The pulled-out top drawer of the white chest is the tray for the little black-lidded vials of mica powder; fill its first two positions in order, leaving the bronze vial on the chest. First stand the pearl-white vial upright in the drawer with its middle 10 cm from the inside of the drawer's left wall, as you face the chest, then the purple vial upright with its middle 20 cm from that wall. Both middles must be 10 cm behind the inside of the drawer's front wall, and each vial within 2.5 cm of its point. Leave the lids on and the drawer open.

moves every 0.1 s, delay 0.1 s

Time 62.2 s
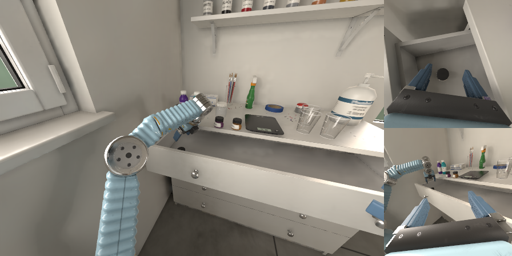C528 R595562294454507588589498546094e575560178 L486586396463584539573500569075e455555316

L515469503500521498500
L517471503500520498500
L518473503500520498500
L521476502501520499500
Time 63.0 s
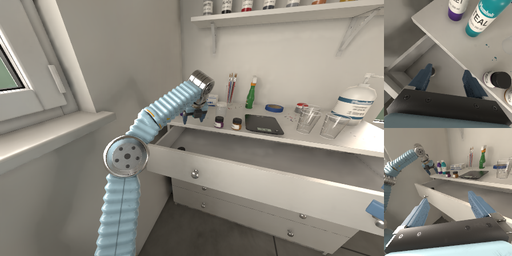C528 R595562294454507588589498546094e575560178 L501568398490584553598497522075e458555315

L531487501504520500500
L533489501505520500500
L535491501506520500500
L539493501506520501500
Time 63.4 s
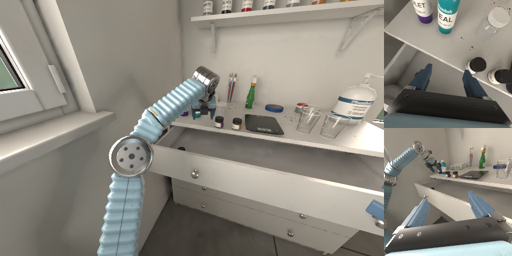C528 R595562294454507588589498546094e575560178 L516563399507580559600497491075e462555316

L541494500506519501500
L537496500505515500500
L529497499505510500500
L516498499503505499500
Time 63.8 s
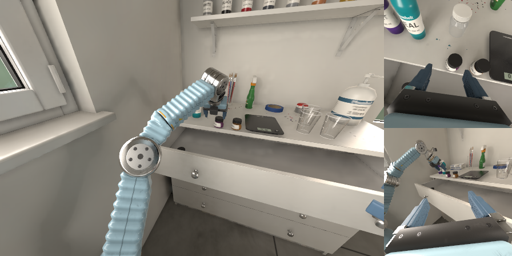C528 R595562294454507588589498546094e574560178 L529562399518577561596500471075e466557318

hold
hold
L499498500500500500500
hold
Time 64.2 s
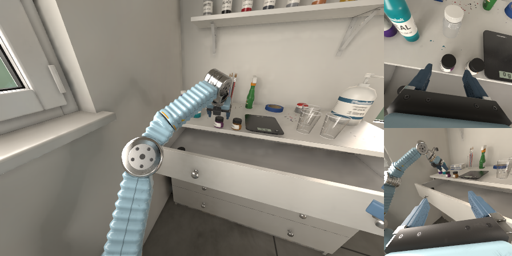C528 R595562294454507588589498546094e574560178 L532562399521575562595500469075e467557318

hold
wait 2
L500505504
L502513509499500500500
L504522516
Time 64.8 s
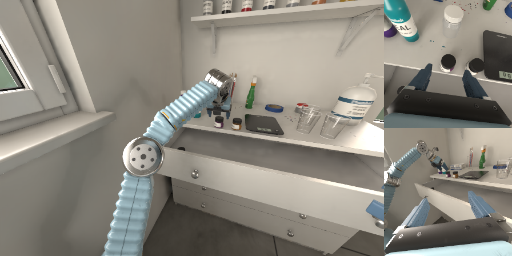C528 R595562294454507588589498546094e574560178 L532562400520576562595500469075e468558318

L506525519498500501500
L505523518
L505518514
L502512510499500500500
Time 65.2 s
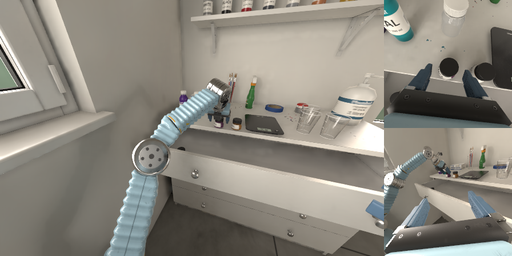C528 R595562294454507588589498546094e574560177 L535573407519577560595500469075e471563323

L502509507
L501506504
hold
hold
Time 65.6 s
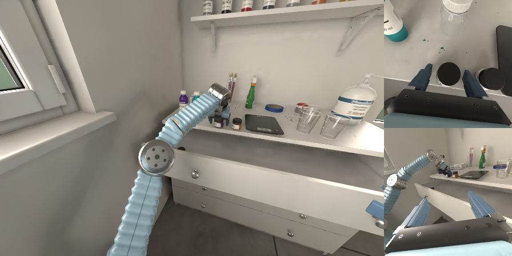C528 R595562294454507588589498546094e574560177 L536577410519578559595500469075e472565325

L499498499500500499460
L499498500500500500460
L499498500500500500460
L499498499500500500460
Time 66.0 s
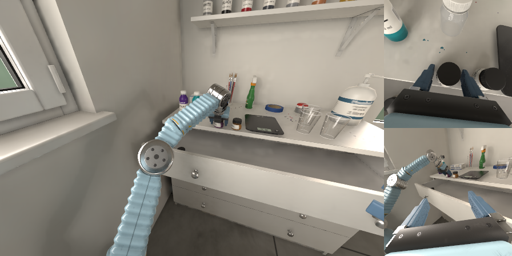C528 R595562294454507588589498546094e574560177 L536577410519578559595500469051e473565325

L499498499500500500490
L499498499500500500490
L499497499500500500490
L499491499
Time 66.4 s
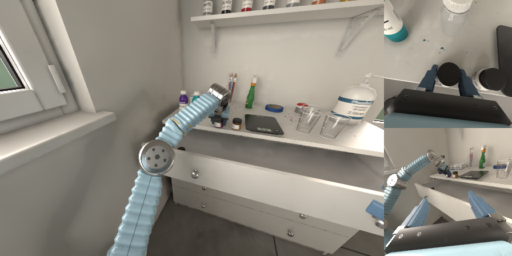C528 R595562294454507588589498546094e574560177 L536576410519578559595500469051e473565325

L499484499
L500480500
L499481500501500500500
L499487500
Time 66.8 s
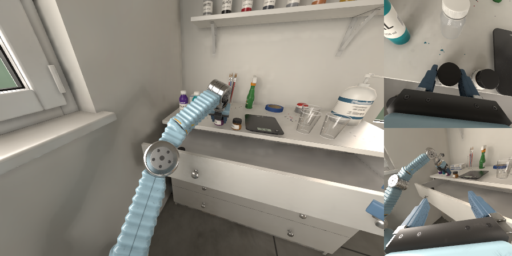C528 R595562294454507588589498546094e574560177 L536571410520578559595500468051e480566324

hold
hold
hold
L491498493499496499500
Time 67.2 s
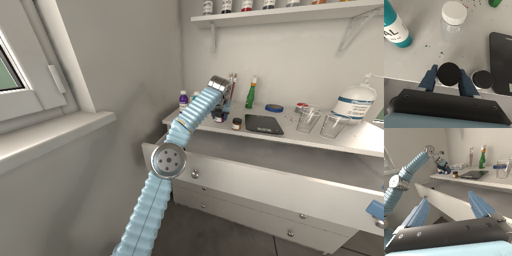C528 R595562294454507588589498546094e574560177 L536569410520578560595500469051e481566324

L482499486497492499500
L474498481496487500500
L472500479495483500500
L473502480495481500500
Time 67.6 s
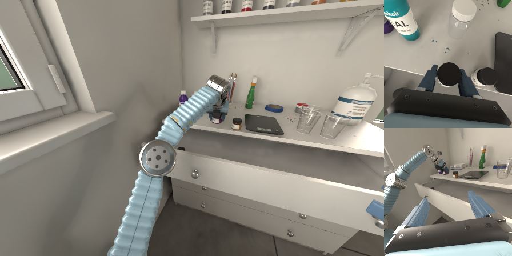C528 R595562294454507588589498546094e575560177 L530569405512580559598499481051e472561321

L474504481495481500500
L477506483496481500500
L478507483497481501500
L479509484497480501500
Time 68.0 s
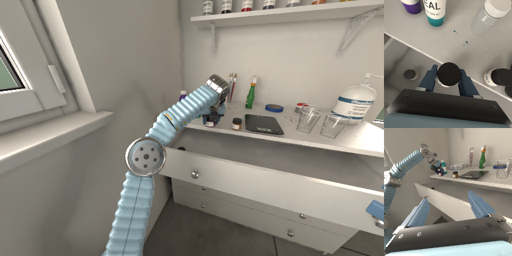C528 R595562294454507588588498547094e575560178 L520572398498583556600498507051e466557318

L481511486497480501500
L484514487498480501500
L485515488499481501500
L487517489500481501500
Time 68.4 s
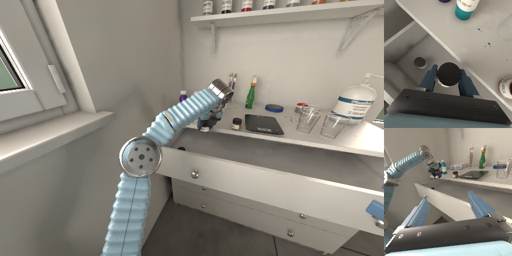C528 R595562294454507588589498546094e574560178 L514576394484584551595500530051e466556317

L488518491501481502500
L491520492501480502500e504505506
L492521493502480502500
L493523495502480502500
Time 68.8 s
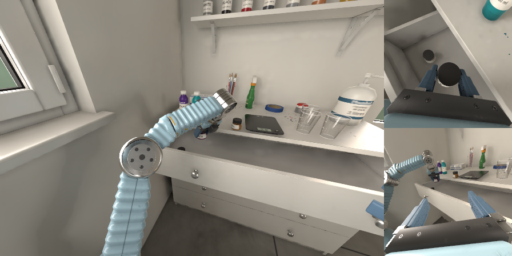C528 R595562294454507588589498546094e574560178 L509584390469583546584501554051e466556317

L494525495503481503500
L495527496503481503500
L496531496503482503500
L497538496503485502500
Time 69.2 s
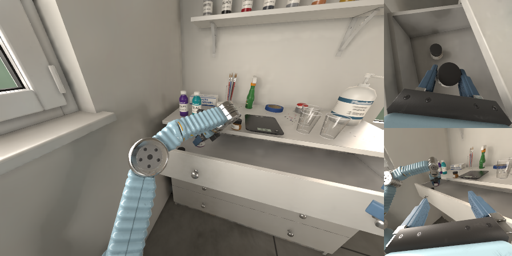C528 R595563294454507588589498546094e574560178 L507594388455580539567501575051e469559320

L497542495502490502500
L497538496501495501500
L498530497
L499521498
